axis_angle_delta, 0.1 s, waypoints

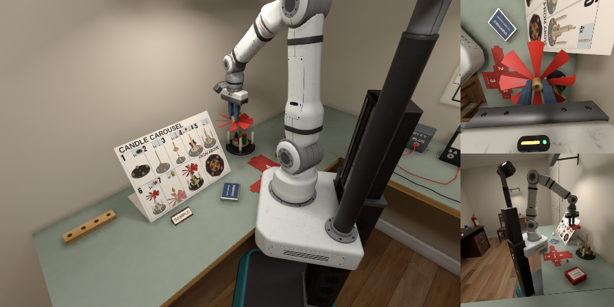R 315 -275 255, 1 1 -100, 84 -55 0, 21. Base. Camera 156 649 725, 15 -80 -58, -98 -18 -1

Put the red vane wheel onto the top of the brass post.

position: 1.6 -6.0 -0.2; rotation: -0.20 0.09 -0.98 1.4; gripper: 0.0
base: 0.1 0.0 0.0
